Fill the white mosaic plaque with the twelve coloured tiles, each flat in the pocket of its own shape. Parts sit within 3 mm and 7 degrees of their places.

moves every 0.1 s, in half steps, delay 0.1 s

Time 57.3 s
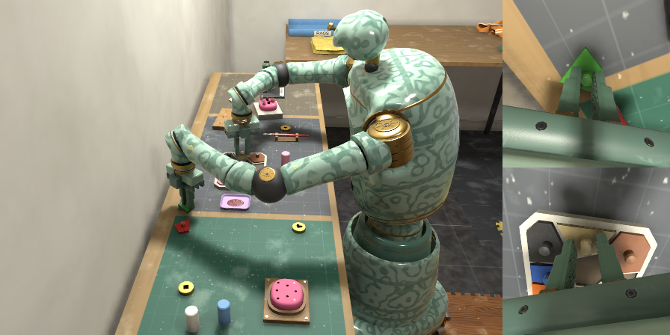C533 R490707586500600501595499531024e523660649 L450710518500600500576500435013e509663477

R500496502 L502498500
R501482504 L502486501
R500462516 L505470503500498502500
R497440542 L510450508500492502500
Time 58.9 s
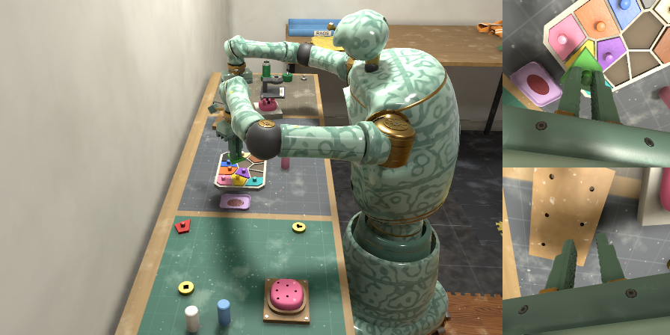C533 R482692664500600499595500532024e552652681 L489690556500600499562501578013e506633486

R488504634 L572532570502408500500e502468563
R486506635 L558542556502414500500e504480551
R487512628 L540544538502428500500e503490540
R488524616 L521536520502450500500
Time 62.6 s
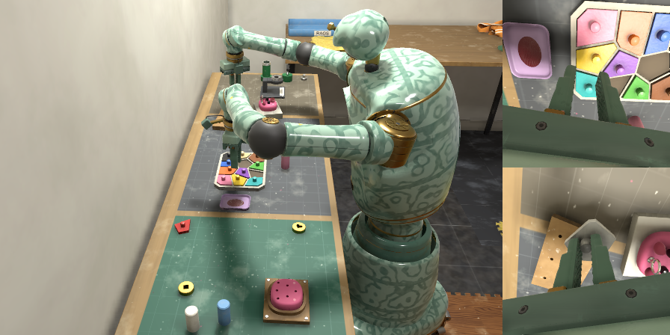C533 R481689673500600501587500549013e551652680 L482692540500600500533499594025e509632473

R514504357498468499500 L422502387499560502500
R514504357498470499500 L422502387499558502500
R514502355498470499500 L420504387499558502500
R514502357498470499500 L423506389498558500500
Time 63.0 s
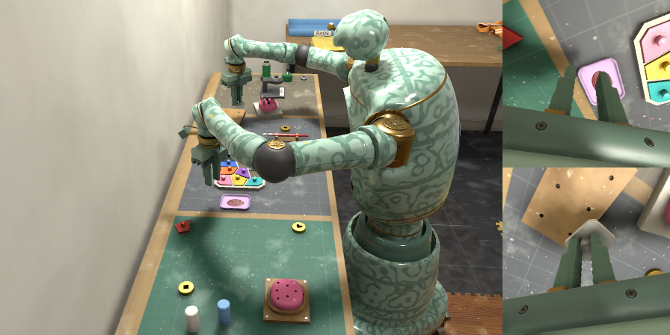C533 R483689644500600501574500567013e546653677 L465692516500600500569500572025e512639461

R514502357498468500500 L426516394498558500500
R514502357500468500500 L435530404499556502500
R514504357500470500500 L451540429499546502500
R514502359498470499500 L470538460499530502500
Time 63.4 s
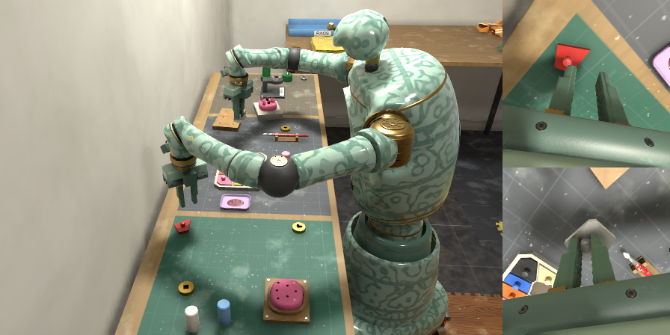C533 R486689615500600501558499582013e534653666 L452697496500600500591500541025e513646458

R516504357498470499500 L486530485500518502500
R514508359498470500500e438500410 L495516497
R514520365498472500500e447512405 L498508500
R512536382498476500500e461524411 L500502502498500500500
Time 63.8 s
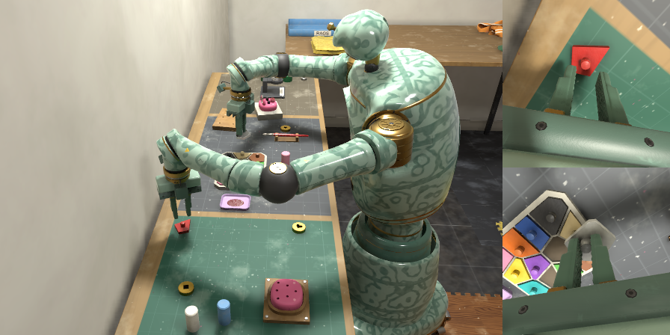C533 R489691586500600501539499592013e521654648 L450701494500600501594500533025e513649459

R511546413500480500500e475530430 L500502502
R505546452500488500500e489528460
R502534481498494500500
R501518494
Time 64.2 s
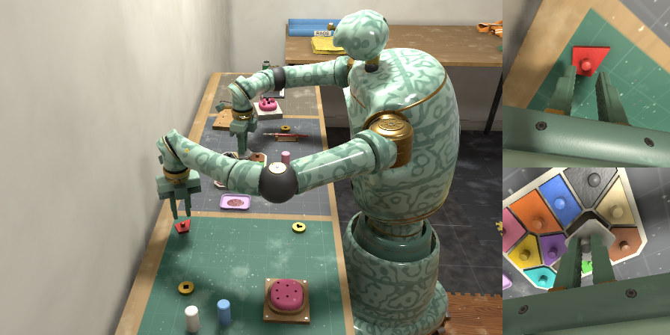C533 R490699574500600500530499595013e519661638 L450701494500600500594500533025e513649459

hold
hold
hold
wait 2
R502514500500498500500 L502516500
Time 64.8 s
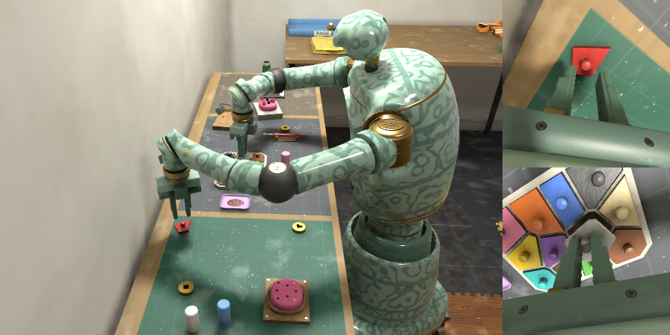C533 R490700573500600500530500596013e519662638 L450701494500600500594500533025e513649459

R502524501 L500532500
R500530502 L500540498
R500528500 L500536500
R500524500 L500526500
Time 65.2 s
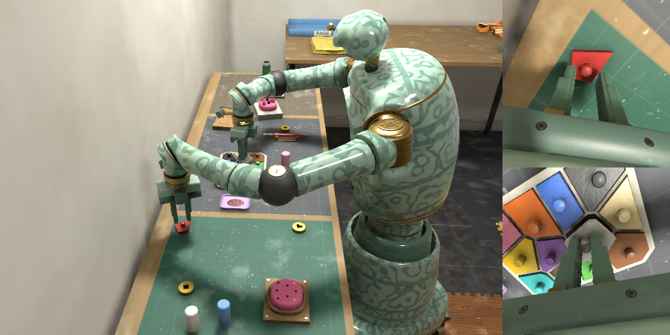C533 R490704573500600500529500596013e520666638 L450707494500600500594500533025e513653459

R500518500 L500516500
R500512500500500502500 L502508500
R502508500
hold
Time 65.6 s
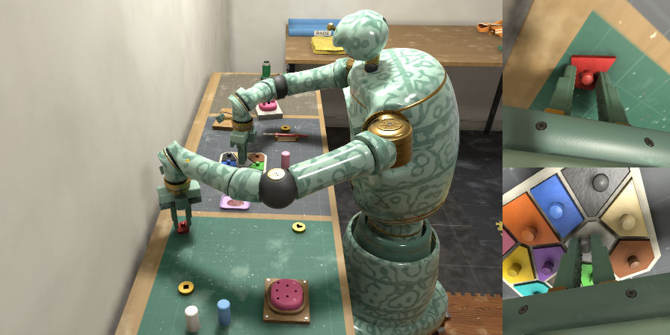C533 R490707573500600500529500596013e520668638 L450710494500600500594500533025e513654460

hold
R500504500500500500512 L500502500500500500475
hold
hold
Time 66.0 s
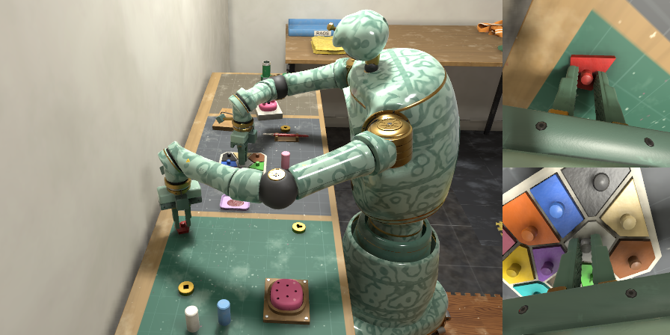C533 R490708573500600500529500596025e521668638 L450710494500600500594500533013e513654460

hold
R502492500 L502492500
R502474501 L502478501
R502446508 L508454508500498500500
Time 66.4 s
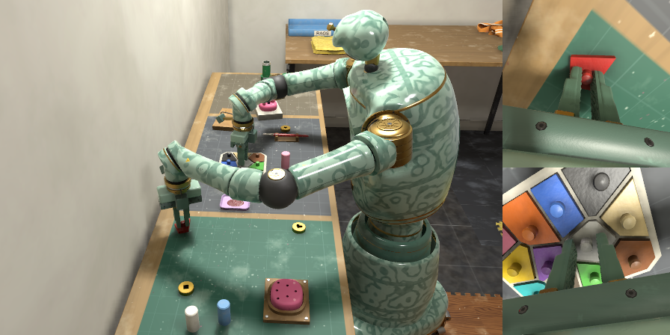C533 R490705573499600500529500596025e520666638 L450708494500600500594500533013e513653459

R505416519 L520428522500494500500
R507396539 L537418543500486500500
R513394565e511408555 L557426567500472500500
R515414591e530428575 L572450588500458500500
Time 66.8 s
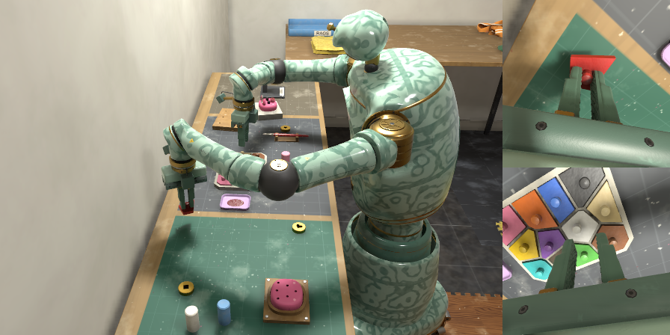C533 R491686581499600500529500596025e520651646 L457692503499600500590501543013e514644458

R518452613e548458592 L580478598501450498500
R518480623e559480593 L584496604501448498500
R520496623 L586502605501446498500
R518502603 L586502605501446498500
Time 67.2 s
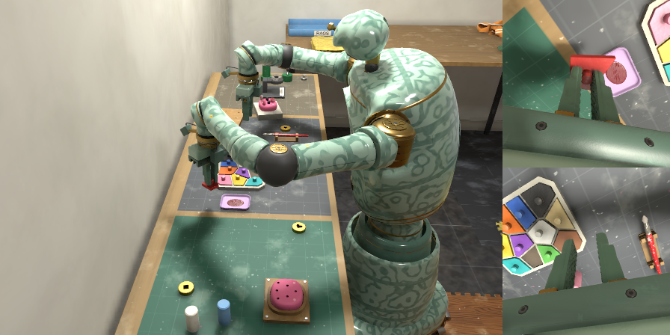C533 R495678605499600500529501596025e531647664 L473689523499600499568501573013e512636462

R512504571 L586502605501446498500
R508504541 L586506605502446500500
R505504519e511478512 L584512604502446500500
Re506476507 L580524596502446500500
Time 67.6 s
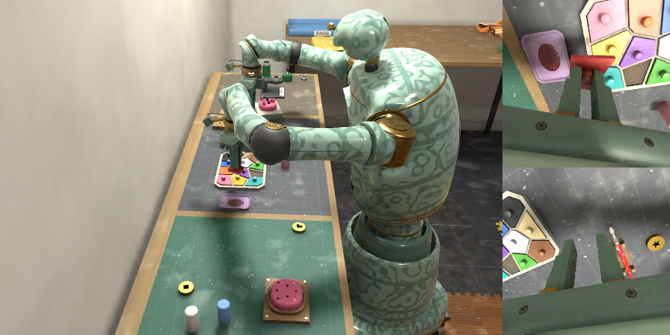C533 R497679615500600500529500596025e538647671 L490690545499600499536501593013e509629475

R500502502 L568540583502448500500
L549548560502458500500
R500502500 L529546534502470500500
L511532514502484500500
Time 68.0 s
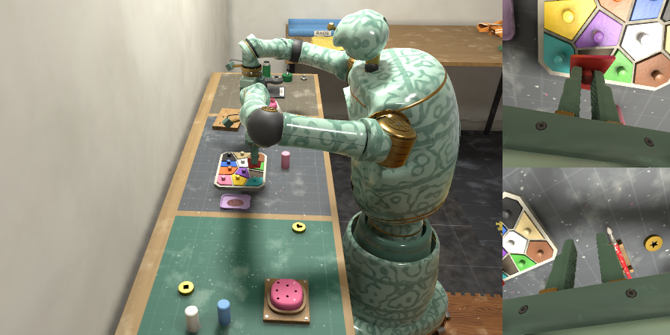C533 R497679616500600500529500596025e538645672 L501698558500600499506501600013e507629487

L505516505502492500500
L502508501
hold
hold
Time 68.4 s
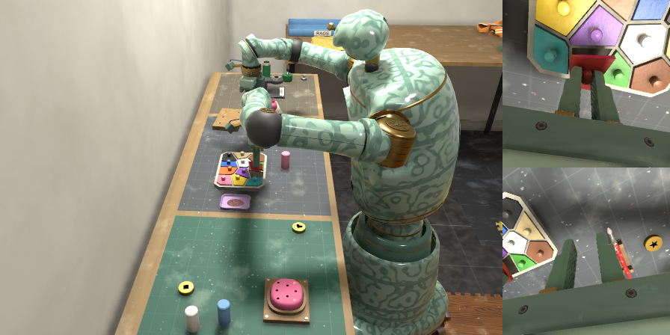C533 R497679616500600500529500596025e538645672 L501700558500600500503500600013e507630488

hold
L502510500
L504522499
L502528501
L500528502
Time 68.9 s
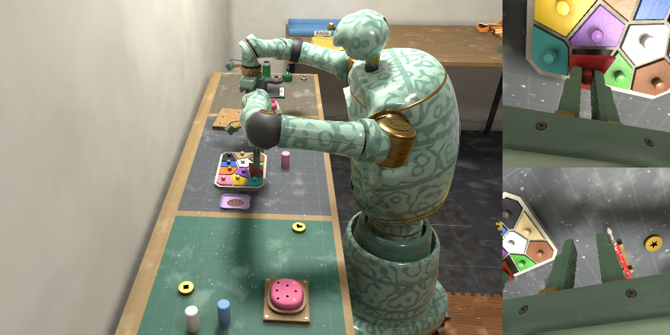C533 R497679616500600500529500596025e538645672 L502703558500600500503500600013e506632488

L502524500
L500518498
L500510500
L500506500
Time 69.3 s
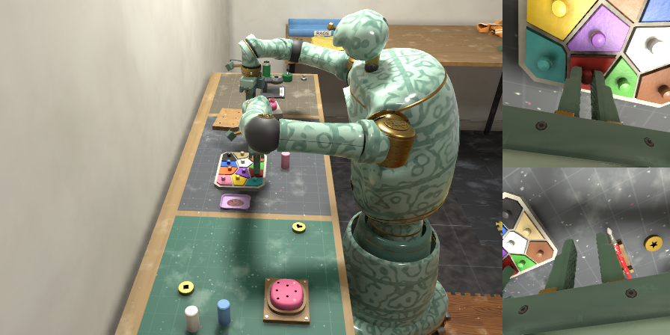C533 R497679616500600500529500596025e538645672 L502707558500600500503500600013e506635488

L502504500
hold
hold
L502504500500500500512
hold
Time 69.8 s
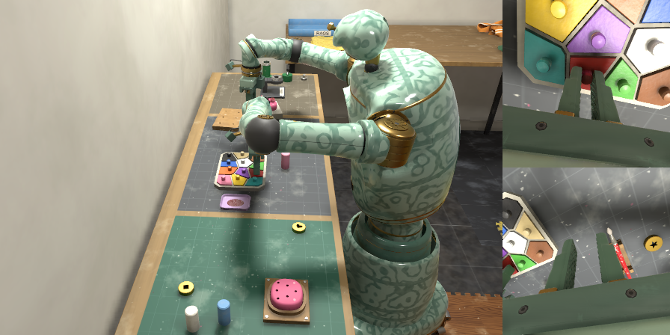C533 R497679616500600500529500596025e538645672 L502707558500600500503500600024e506635488

hold
hold
L500492500
L502478500
L501454496
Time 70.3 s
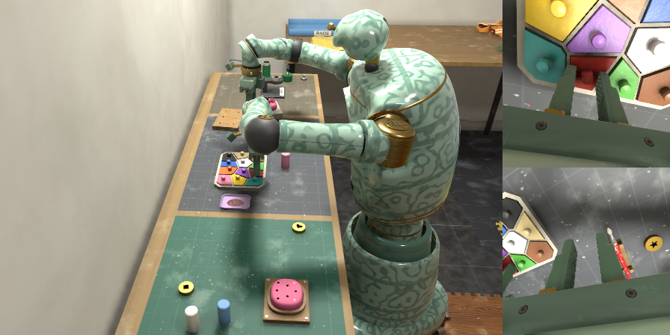C533 R497679616500600500529500596025e538645672 L502706558500600500503500600025e506633488

L502430489
L503408477
L505396460e523430458
L507406441
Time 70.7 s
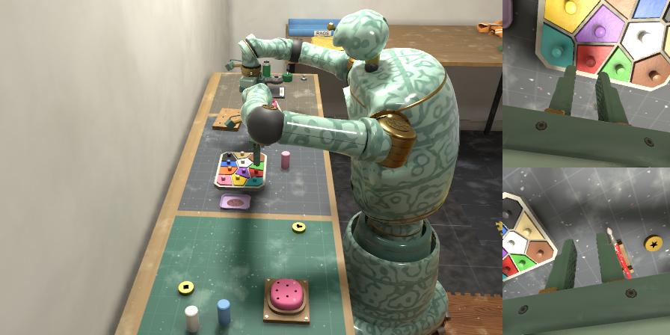C533 R497679616500600500529500596025e538645672 L502691555500600500503500600025e509622482

L507436424
L507470414
L505490406498500499500
L505500417
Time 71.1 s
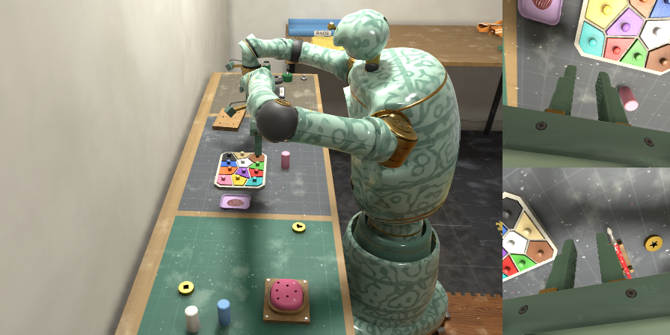C533 R497679616500600500529500596025e538645672 L503678539500600501503499600025e515617466

L504504439
L504504466
L502502483
hold
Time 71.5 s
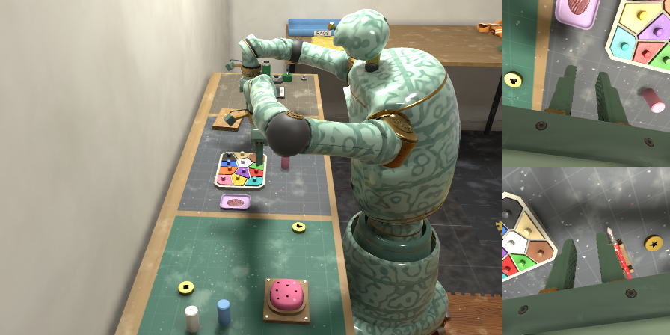C533 R497679616500600500529500596025e538645672 L504678528500600500503500600025e518618458

hold
hold
hold
hold
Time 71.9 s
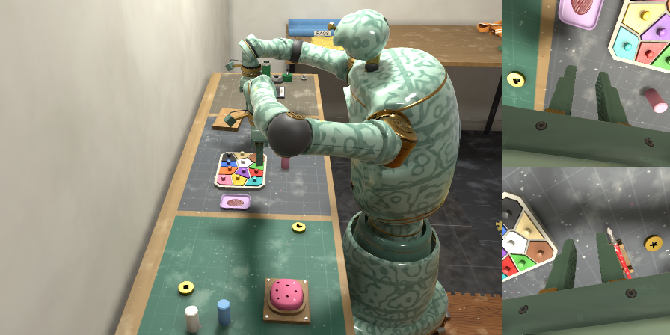C533 R497679616500600500529500596025e538645672 L504678528500600500503500600025e518618458

hold
hold
hold
hold
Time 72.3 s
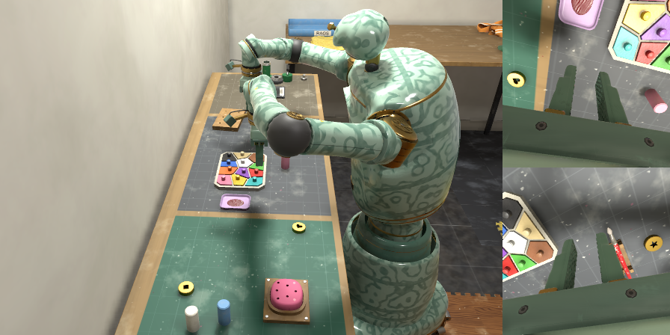C533 R497679616500600500529500596025e538645672 L503678528500600500503500600025e518618458

done
